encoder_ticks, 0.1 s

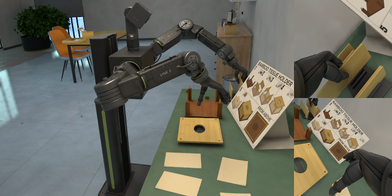R joints 134 83 -116 121 94 -67 16, 451 -310 206, 0 1 -100, 92 39 1, 81, tips 13 -10 103, 18 89 104, 3 90 105, -11 90 102, -24 88 86. L joints -52 140 32 93 94 -28 40, 617 254 104, 1 0 -100, -99 17 -1, 2, tips 13 -30 104, 19 -45 106, 3 -44 104, -11 -40 102, -23 -40 91. Torso joints 595. Base. Camera 444 -1232 592, -24 90 -37, 97 24 -6
3575,2995,733,3424,3116,1286,2232,81,13,-10,103,18,89,104,3,90,105,-11,90,102,-24,88,86,1454,3644,2418,3101,3122,1726,2502,2,13,-30,104,19,-45,106,3,-44,104,-11,-40,102,-23,-40,91,595,0,0,2048

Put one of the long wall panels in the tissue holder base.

3575,2994,733,3424,3116,1286,2232,81,13,-10,103,18,89,104,3,90,105,-11,90,102,-24,88,86,1511,3627,2464,3084,3217,1633,2407,0,14,-43,100,17,-36,103,3,-42,104,-10,-38,102,-23,-40,91,595,0,0,2048
